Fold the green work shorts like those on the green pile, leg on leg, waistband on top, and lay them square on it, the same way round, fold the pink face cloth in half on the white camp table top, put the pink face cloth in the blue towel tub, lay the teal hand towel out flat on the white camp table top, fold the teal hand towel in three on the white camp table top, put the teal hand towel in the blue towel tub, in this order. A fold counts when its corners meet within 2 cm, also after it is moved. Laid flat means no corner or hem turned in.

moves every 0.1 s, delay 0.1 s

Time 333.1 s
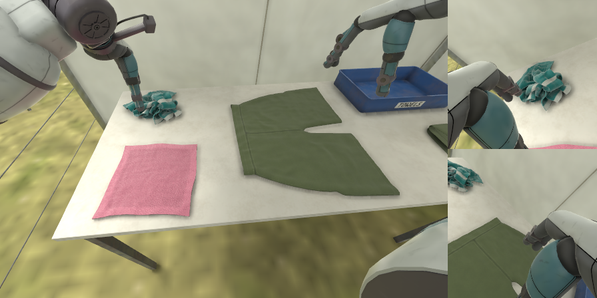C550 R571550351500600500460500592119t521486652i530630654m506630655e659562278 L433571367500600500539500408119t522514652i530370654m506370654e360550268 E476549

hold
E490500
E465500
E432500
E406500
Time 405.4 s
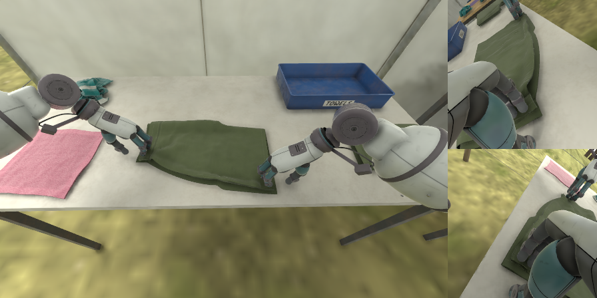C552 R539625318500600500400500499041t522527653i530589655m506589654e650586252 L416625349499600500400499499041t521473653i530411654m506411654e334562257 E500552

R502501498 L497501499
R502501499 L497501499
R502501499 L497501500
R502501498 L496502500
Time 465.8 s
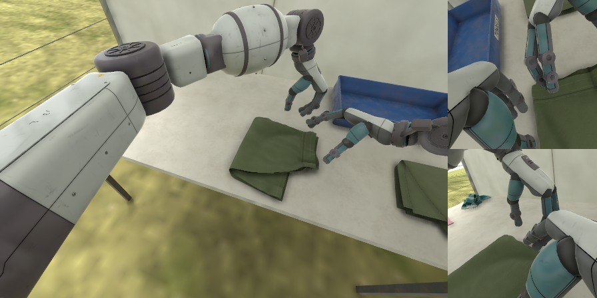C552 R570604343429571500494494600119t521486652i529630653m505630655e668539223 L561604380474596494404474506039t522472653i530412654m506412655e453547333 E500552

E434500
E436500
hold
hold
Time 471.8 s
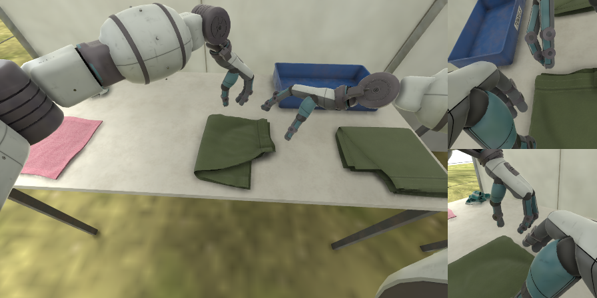C552 R540600360440578483457487590112t522494654i529625655m505626655e664531271 L505600387483598488414479453042t521473653i530411654m506411655e405546310 E483552

R504495500504497497500t500498499i501502499m500500499 L488496491502491498500
R504494500504497497500t500501500i501502499m500498500 L487496491502491498500t500501500i500499500m500499500
R503494499504497497500i501503498m500497500 L487497491502490499500
R503494500504497497500t499502499i500503498m500496500 L487496491502490499500
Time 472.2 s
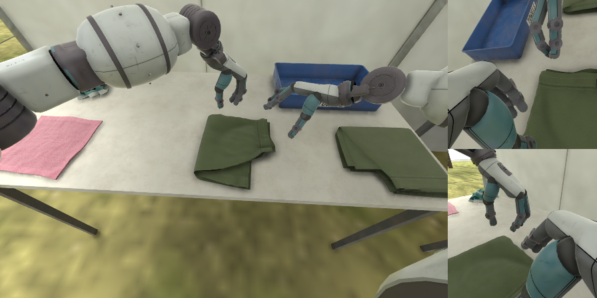C552 R541597360444582485453484587108t522494654i530619657m506624654e664528270 L499598383487599489421483441043t521474653i530410654m506410655e396545306 E483552

R503495500504497497500i500505498 L488496491502490499500t500502500i500499500m500499500
R503495500504497496500t500502500i500505498m500497500 L487496491502490499500
R502495500504497496500i500508498m500499500 L488497490502490499500i500499500m500499500e480495488
R501495499504497497500t500508501i500505499m500497500 L488497489502490498500i500499500m500499500e482495489
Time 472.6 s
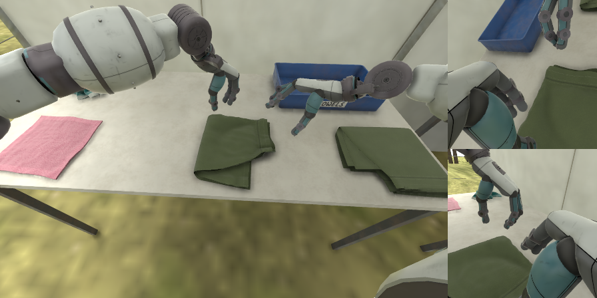C552 R543595360449585488448481583103t521496653i530618657m506620654e664526269 L494596379490599491431486429046t521475653i530409654m506409655e388544302 E483552

R501495499505497497500t500501500i500508498m500498500 L488497489502489498500t500501500i500499500
R501495500505497496500t500503500i500501499m500496500 L488497490502489499500i500499500m500499500
R501496500505497496500i500496499 L489497489502489499500t500501500i500499500
R501497500505497496500t500502499i500492499m500496500 L489497489502489499500t500501500m500499500
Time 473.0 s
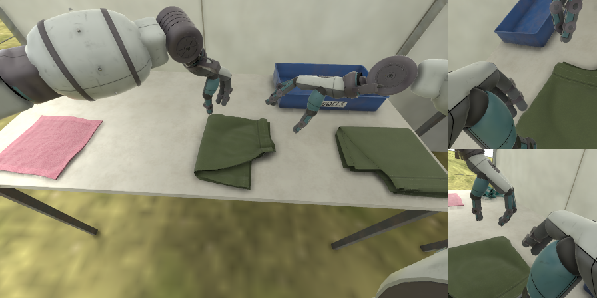C552 R544593360454589492443478579100t521499654i530623656m506617654e664524269 L489595375494600493443491418048t521476653i530408654m506408655e380542297 E483552

R501497500505497496500m500498500 L490498489503489499500t500502500i500499500m500498500
R500497500505496496500t500503500i500499499m500497500 L490498489503488499500
R499497500505496496500t500502500i500498500 L491499488502488498500i500499500
R499498500504497496500t500504500m500499500 L491499488502488498500i500499500e489499491
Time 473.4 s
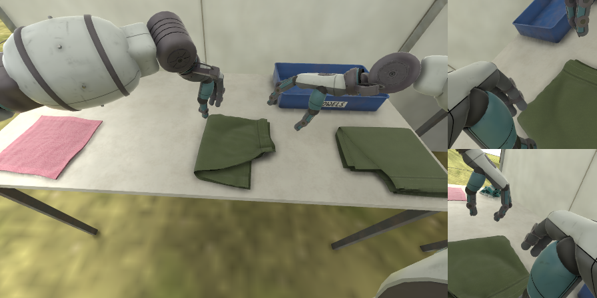C552 R544592360460592497438475574093t521502653i530617654m506614654e664523268 L485594370497600496458495409050t521477653i530407655m506406655e374542293 E483552

R500499500505497496500t500509501i500493501m500498500 L492500488503488499500t500501500i500499500
R499499500505496496500t500502500i500498500m500497500 L493500488503488499500
R499499501504495496500t500501500i500496500m500496500 L494500487501487499500
R498499502502495496500t500500499m500496500 L494500487500485499500
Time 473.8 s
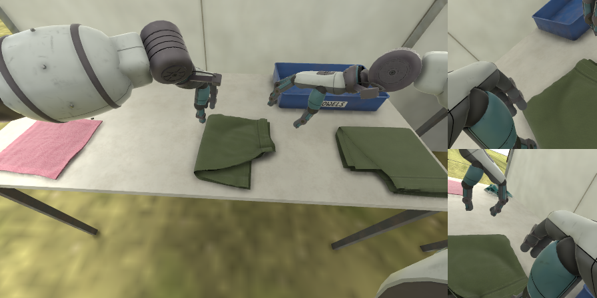C552 R544591360465594501433474569084t521508654i530612655m506611654e664523269 L481594365500600500475500403052t521478653i530406655m506406655e370543289 E483552

R497500504501494496500t500501500i500496500 L495501487499484500500
R494500505501493496500t500504500i500498500 L495502487499483500500e504499503
R492501507501494496500t500501500i501500500m500499500 L495501486499482500500e503499503
R491501509501494495500t500502500i500497500m500497500 L495501485499483500500e505500504
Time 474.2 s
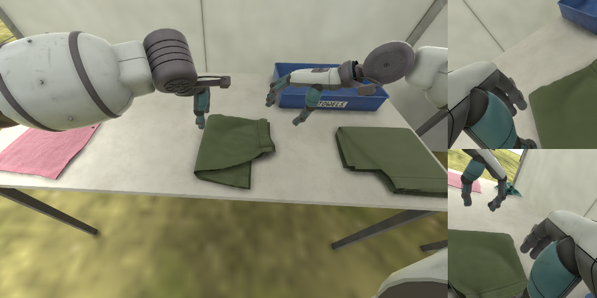C552 R542592362471596500425477562079t522509653i530609655m506608654e663531272 L479594359502600499500499400052t521478653i530406655m506406655e370544289 E483552

R489500510501494495500t500502500i500498500m500499500 L495503485499483500500e504501504
R487499511501494496500t500508500i500494500m500497500 L496503485499483500500
R485500511501493496500t500502500i500499500 L496503484498482500500
R485501512501493495500t500502500i500496500m500496500 L496503484498482500500
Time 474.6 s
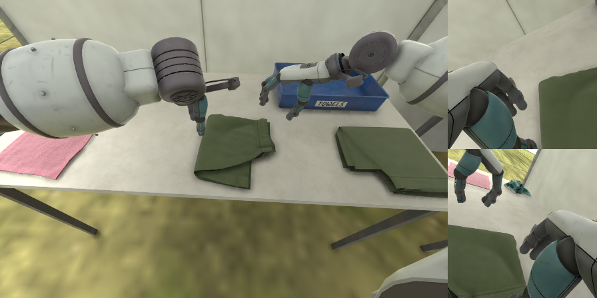C552 R538592366477597499418481555072t522513653i530605655m506606654e659548280 L477595353503600499525498403052t521478653i530406655m506406655e371545290 E483552

R484501513501494495500t500503500m500498500 L495503485499483500500
R482501513501494495500t500509500i500495500m500497500 L496504485499483500500e507502506
R481501512501494496500t500501500i500499500 L496504486498483499500e508492507
R481501513501494496500t500501500i500498500 L497504486498483500500e507485508
